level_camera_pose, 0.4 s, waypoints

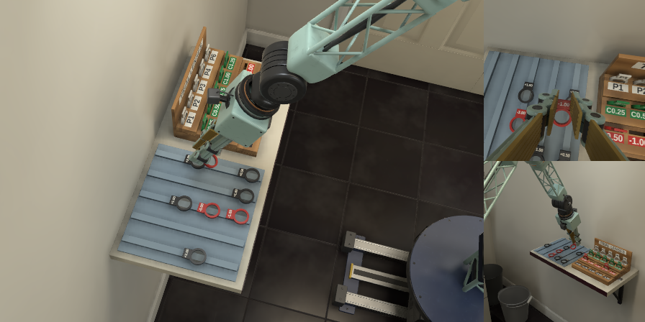R -30 1054 610, -45 89 2, 20 7 98, 22. Base. Camera 1146, 5 87 49, 100 -6 0
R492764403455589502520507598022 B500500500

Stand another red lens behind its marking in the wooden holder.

R507758417423563511520507598013
